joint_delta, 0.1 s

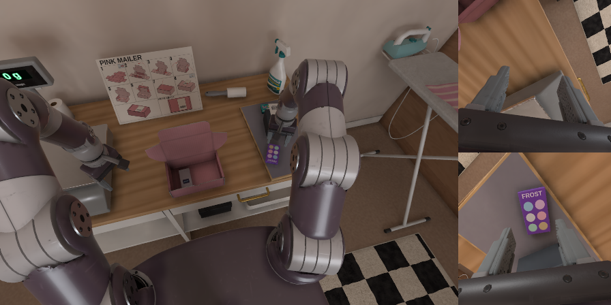R joints 22 42 24 80 1 33 7, 496 -353 951, -1 0 -100, 48 88 0, 58. L joints 9 35 1 116 1 27 37, 456 246 1022, 1 -1 -100, -73 68 -1, 68. Torso joints 812. Base. Camera 42 -20 1678, 52 -15 -84, -27 -96 1

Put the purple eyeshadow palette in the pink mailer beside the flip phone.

R500516496485499503503500 L500500500500499500501500 B500500500
